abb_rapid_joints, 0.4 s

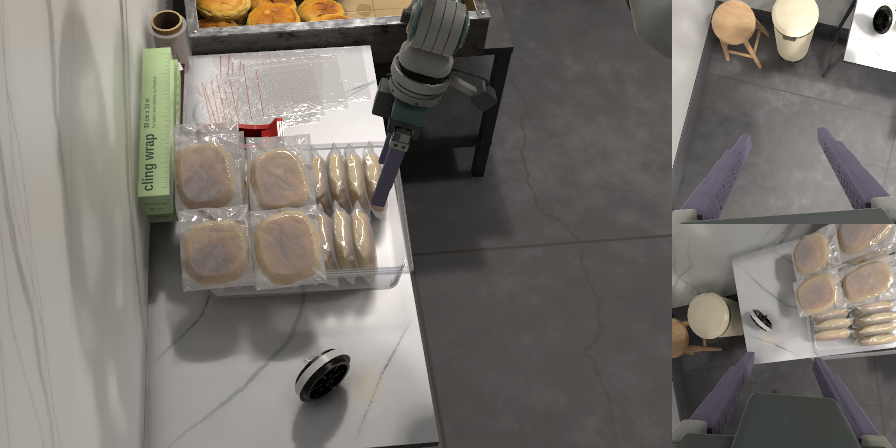R joints 19 33 -26 106 28 -95 90, 362 -232 353, 26 -7 -96, -85 -50 -19, 71. L joints 24 60 -25 101 -115 80 -4, 366 311 406, 26 -13 -96, -44 -90 0, 80. Torso joints 599. Camera 971 175 1249, -46 -37 -81, -63 77 1
T_ROB_R: MoveAbsJ [19.0,32.7,-26.5,105.9,27.7,-95.3,90.4], vmax, fine, tool0;
T_ROB_R: g_MoveTo 71.0;
T_ROB_L: MoveAbsJ [23.8,60.3,-25.3,101.1,-115.1,79.7,-4.2], vmax, fine, tool0;
T_ROB_L: g_MoveTo 80.0;
Set_torso [599.2];

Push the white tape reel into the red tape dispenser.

T_ROB_R: MoveAbsJ [26.8,33.2,-34.1,100.6,28.4,-91.7,76.1], vmax, fine, tool0;
T_ROB_R: g_MoveTo 68.0;
T_ROB_L: MoveAbsJ [23.8,60.3,-25.3,101.0,-115.1,79.7,-4.2], vmax, fine, tool0;
